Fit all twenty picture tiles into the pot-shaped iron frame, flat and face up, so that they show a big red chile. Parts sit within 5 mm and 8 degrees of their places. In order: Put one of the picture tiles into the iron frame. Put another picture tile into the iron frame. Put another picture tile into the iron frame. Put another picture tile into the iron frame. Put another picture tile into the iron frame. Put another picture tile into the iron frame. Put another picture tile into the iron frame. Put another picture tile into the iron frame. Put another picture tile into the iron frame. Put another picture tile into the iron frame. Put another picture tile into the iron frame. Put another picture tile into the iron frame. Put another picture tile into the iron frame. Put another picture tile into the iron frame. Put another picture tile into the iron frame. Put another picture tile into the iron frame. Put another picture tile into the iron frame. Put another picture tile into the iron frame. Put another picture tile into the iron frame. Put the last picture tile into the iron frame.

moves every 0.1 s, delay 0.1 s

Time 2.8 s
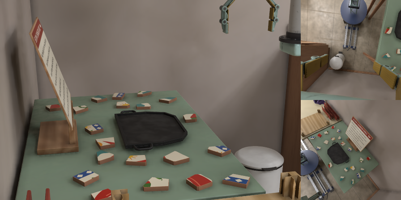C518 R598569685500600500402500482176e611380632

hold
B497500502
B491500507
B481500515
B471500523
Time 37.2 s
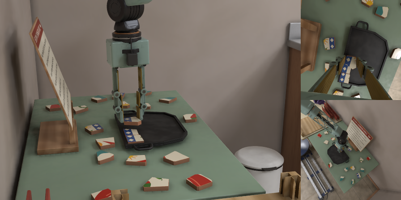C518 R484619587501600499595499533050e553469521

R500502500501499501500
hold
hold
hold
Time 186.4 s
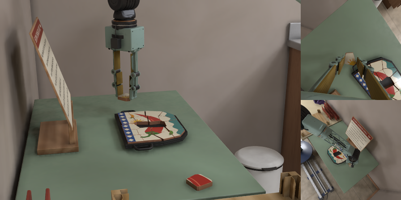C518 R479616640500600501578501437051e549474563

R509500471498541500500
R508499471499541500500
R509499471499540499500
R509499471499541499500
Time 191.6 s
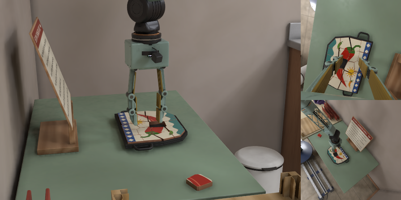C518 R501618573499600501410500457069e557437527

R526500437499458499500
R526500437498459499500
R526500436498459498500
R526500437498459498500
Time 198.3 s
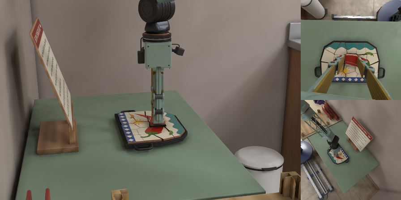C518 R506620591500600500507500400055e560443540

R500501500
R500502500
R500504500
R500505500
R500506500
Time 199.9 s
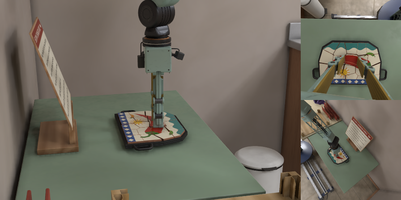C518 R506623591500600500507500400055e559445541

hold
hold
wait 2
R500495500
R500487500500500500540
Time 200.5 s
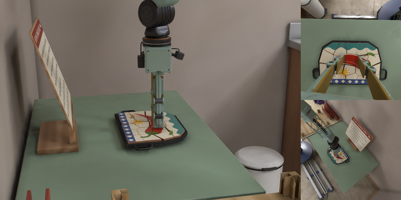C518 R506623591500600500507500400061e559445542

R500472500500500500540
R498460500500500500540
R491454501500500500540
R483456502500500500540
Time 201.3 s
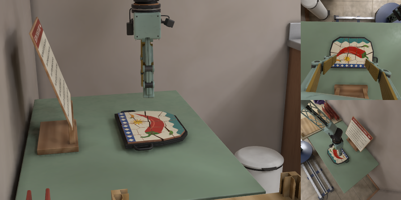C518 R497596591500600500507500400136e564435532

R496498500
hold
hold
hold
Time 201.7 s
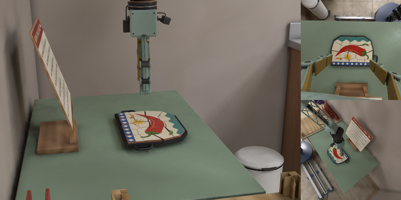C518 R496596591500600500507500400150e564435532

hold
hold
hold
hold
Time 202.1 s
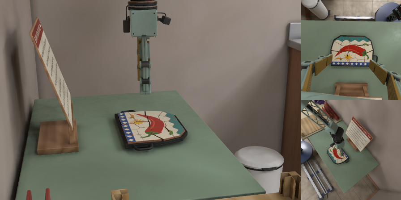C518 R496596591500600500507500400150e564435532

hold
hold
hold
hold
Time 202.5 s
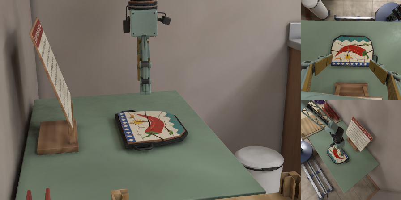C518 R496596591500600500507500400150e564435532

done
